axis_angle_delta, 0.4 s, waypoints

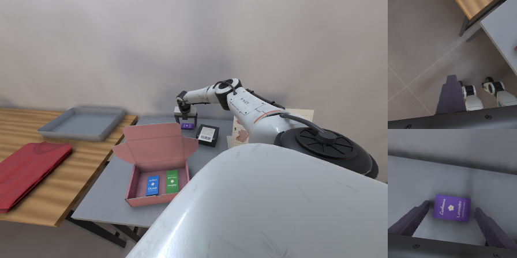R 563 -622 808, 17 -29 -94, -87 -50 0, 105. L 409 241 1067, 7 0 -100, 0 -100 0, 0. Base. Head -55 40. Camera 120 -70 1363, 44 -63 -64, -82 -57 0

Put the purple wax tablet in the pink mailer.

right position: 0.0 0.0 -1.0; rotation: -0.20 -0.66 -0.72 0.2
left position: 0.0 0.0 0.0
base: 0.0 0.0 0.0
